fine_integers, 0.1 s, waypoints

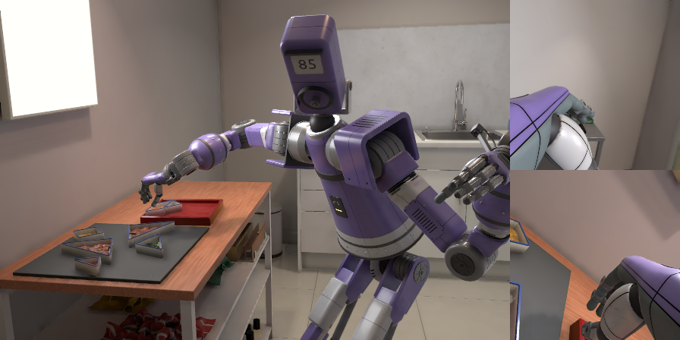R 396 -584 100, 4 -38 -92, 58 -75 33, 16, tips 15 32 124, 21 62 125, 4 63 126, -13 63 121. L 235 517 323, 78 -32 -54, -57 -71 -41, 96, tips 15 12 123, 21 -106 124, 4 -106 125, -13 -107 122. Base. Camera 991 1087 550, -52 -83 -20, -85 53 -3
39639,-58417,10020,26224,8474,-1092,1591,1537,3157,12441,2113,6234,12520,416,6261,12573,-1279,6297,12124,23490,51696,32264,-24463,11652,-14756,9600,1501,1196,12309,2112,-10563,12425,397,-10617,12531,-1257,-10692,12154,0,0,0

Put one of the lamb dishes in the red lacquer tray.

47607,-51628,10044,24749,11210,914,1629,1536,3188,12446,2110,6227,12521,418,6267,12571,-1278,6214,12128,23508,51699,32262,-24464,11656,-14759,9600,1501,1196,12309,2112,-10563,12425,396,-10616,12531,-1257,-10692,12153,-3,-6,-4
